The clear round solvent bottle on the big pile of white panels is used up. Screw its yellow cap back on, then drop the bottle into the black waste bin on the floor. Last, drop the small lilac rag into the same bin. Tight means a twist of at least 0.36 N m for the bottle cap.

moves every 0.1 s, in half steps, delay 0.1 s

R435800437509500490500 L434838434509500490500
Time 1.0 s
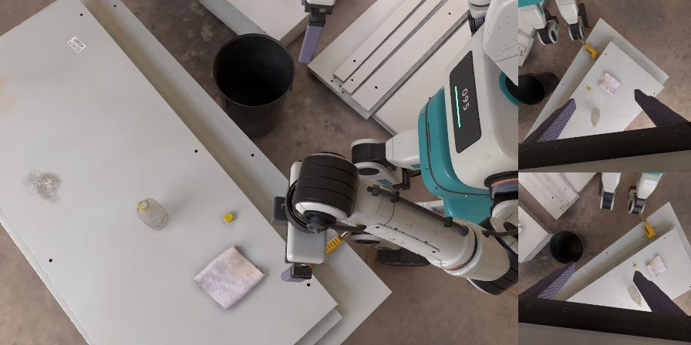C574 R526692385491599491476489404128e586646404 L515683272489599503505504400128e577652253

R487728336
R472750363529458484500
R469764360529464482500
R464778361530470481500e476780416
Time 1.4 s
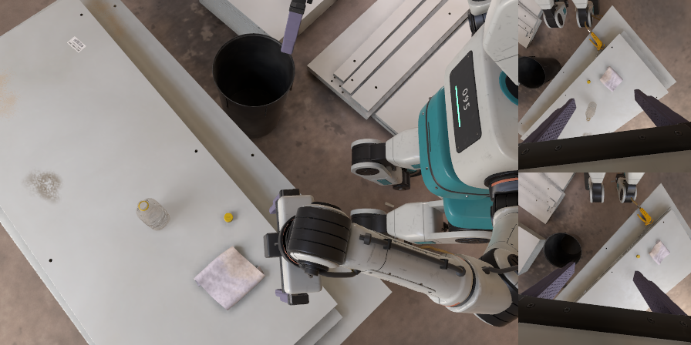C574 R525695387493599488477487404128e586647416 L515685268491599505507505400128e579656243

R460788372526478480500e470788429
R455794384521486481500e471792441
R454794388517494482500e471794452 L468770480489532479500
R450798395513502481500e470800462
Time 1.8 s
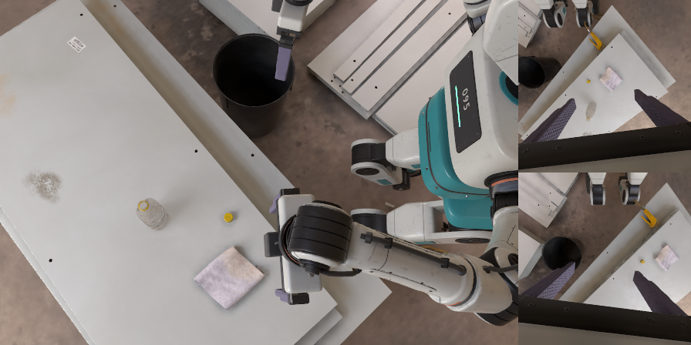C574 R523712381499600492475492404128e580654414 L515685269490599504506505400128e579656243

R446798400510508484500e472802472
R445796408508516485500e475804484 L466772479
R440794417505526487500e479810495
R434792424501534488500e481814503
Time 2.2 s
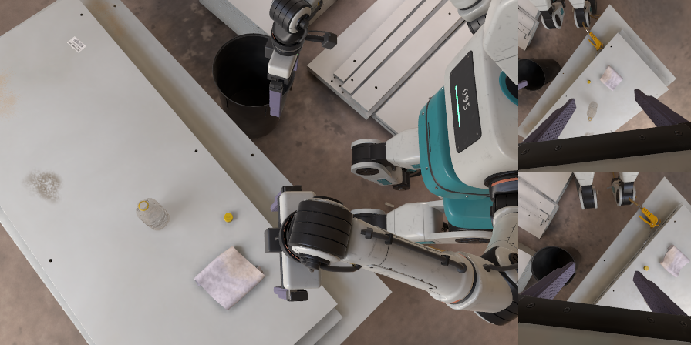C574 R523737371505600491465493406128e570668415 L515685270490599503502503400128e579656243

R442800420497536487500e486818513
R449806413495538488500e489822518
R455808408490542489500e492830525
R460808405486544488500e499834531
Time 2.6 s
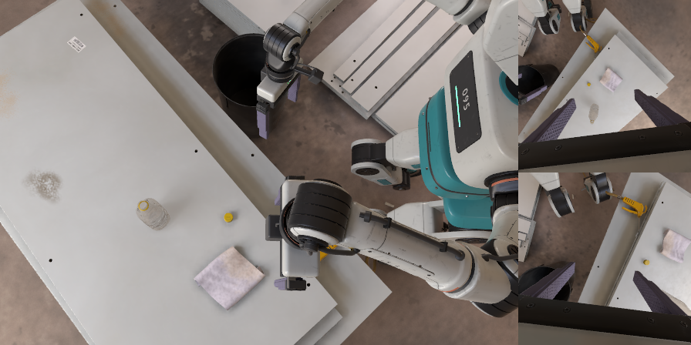C574 R522758361504598480441486420128e564687419 L516684272492600500498500400128e578655246

R463804406484546488500e504834532
R465796409481548487500e511834532
R463792415479550486500e516838535
R460784420477552484500e522836534
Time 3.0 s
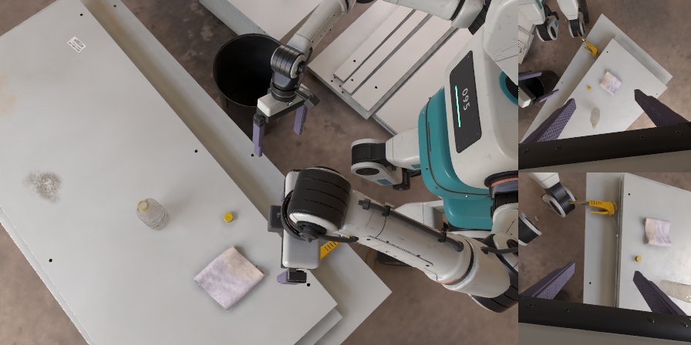C574 R522773350497592461417476450128e564709426 L519685274495600497493497400128e578654247

R458778428475552484500e527834533
R456774437473552483500e533832535
R453770447474550481500e537828534
R451768457476548482500e538822530
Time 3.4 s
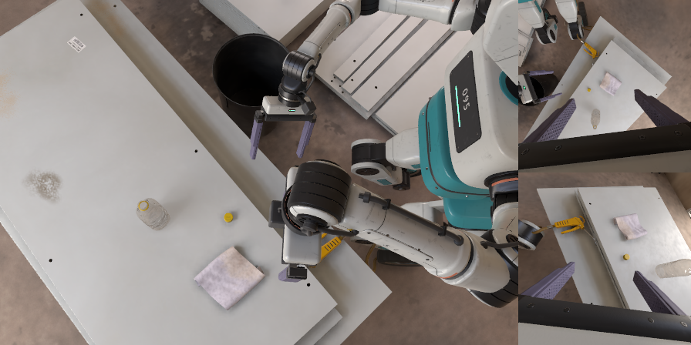C574 R521777343483580442404474492128e571729433 L519683274496600496492496400128e578654249

R449764465478546482500e538816528
R451764471478544482500e539812526
R450766477480540483500e539806524
R451768482483536484500e534800521
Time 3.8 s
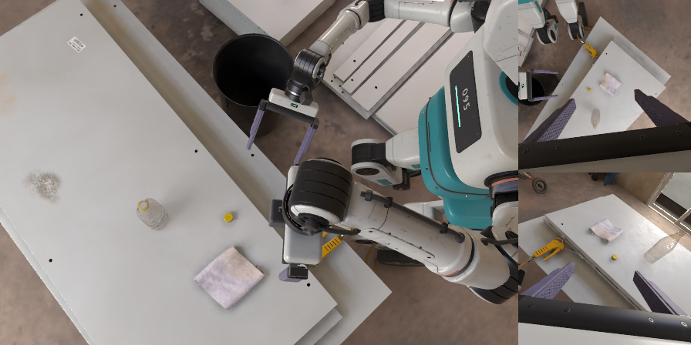C574 R518776343467566432406484530128e582742438 L519682274496600496492496400128e577653250

R452768484487530484500e531792518
R454772485491524487500e527788515
R455774481493520488500e521784514
R458776477497516487500e514778510
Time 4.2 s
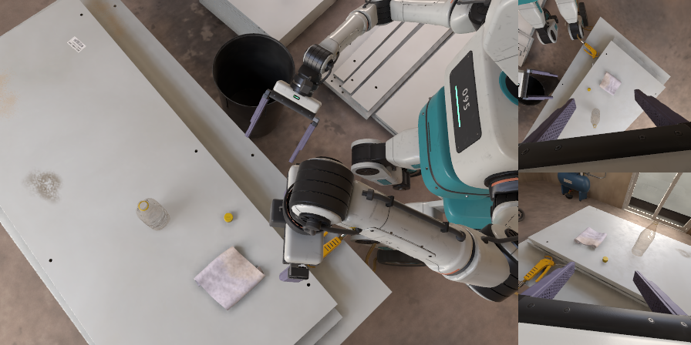C574 R516773348455556431414494551128e590749442 L519680274496600496493496400128e577653251

R459780473501510488500
R460784469504504491500
R461788466508502492500
hold
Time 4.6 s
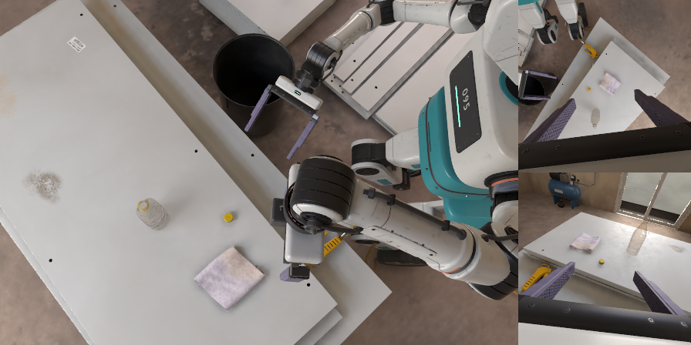C574 R515772350451552431418499557128e594751443 L519680274496600496493496400128e577653251

hold
hold
hold
R464788462e494760500 L436816433e498764510
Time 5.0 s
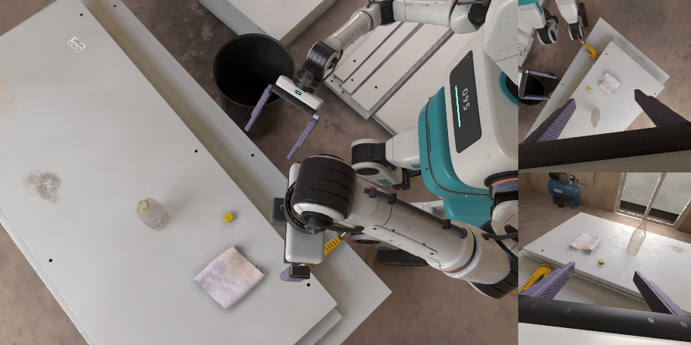C574 R515771350450553431418499557128e594751443 L519679274496600496493496400128e577653252

R464780462e496750501 L436806433e498754510
R462768464e496736501 L434796432e498740510
R460758463e498722501 L432784434e499722506
R460748461e500706500 L430772433e500706502
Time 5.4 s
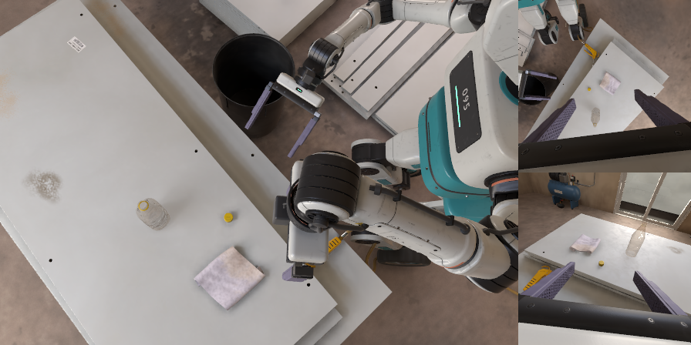C574 R515767350450552431418499558128e593750443 L520675274496600496493496400128e577652254

R463738460e502690499 L427760430e499690498
R461736459e509678498 L432758425e502674484
R459742459e513668497 L441760422e506658467
R457742458e519656497 L445752414e509642455
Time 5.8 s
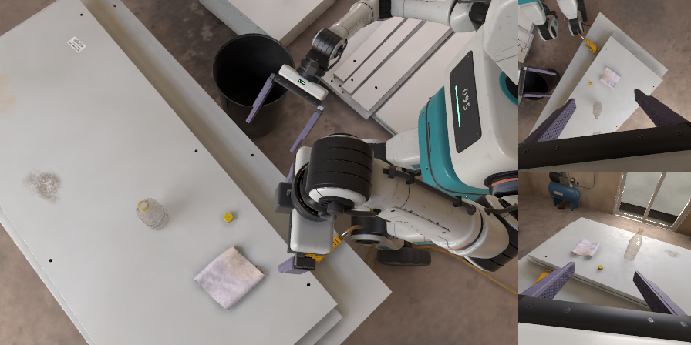C574 R516758350450553431418498558128e590747444 L518668278491600496490495401128e575651261

R455736458e522642495 L444734402e509626447
R453728455e524628494 L445716389e510610436
R451720455e529614493 L445700379e511594424
R449712454e531600491 L447682372e512576417
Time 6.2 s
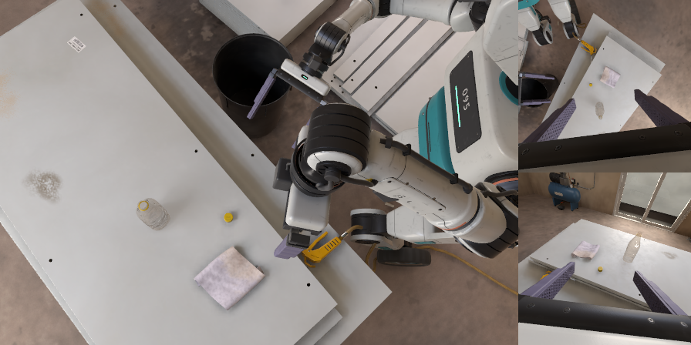C574 R517752351450553431418498558128e589745444 L518668283491599492482490402128e575650265

R448702454e533584492 L447662363e513558415
R446694452e535572492 L448646353e514544411
R448688452e537564491 L447638355e513536406
R448674454e537552491 L449624357e512524408
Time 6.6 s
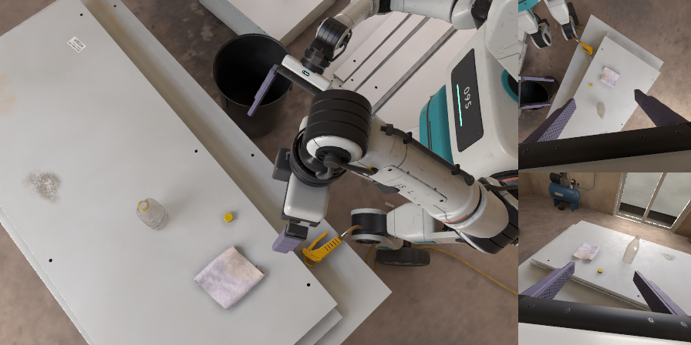C574 R517748351450553431418498557128e588742445 L518666284491599491479489403128e575647267

R449664454e537542493 L451612358e512514408
R454650460e537534493 L459598366e512506408
R461638466e537528493 L469584377e513500406
R466622471e535520492 L478568387e512492410
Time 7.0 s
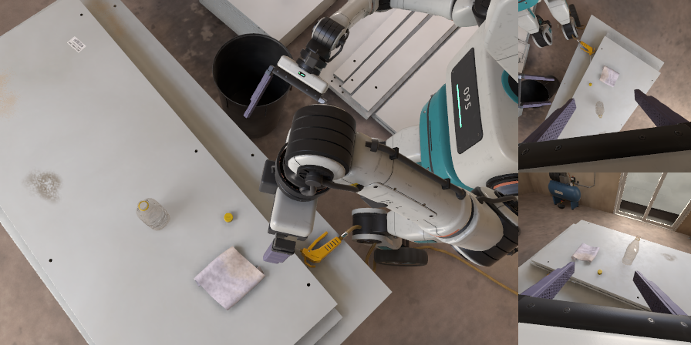C574 R514746348451555432418498557128e588737445 L514664279493600493480492402128e575642266

R471612474e533514492 L480558396e513488415
R478600482e535508492 L491548411e514482411
R483596487e535504492 L500544424e515478405
R487596493e535512492 L506544434e516488411
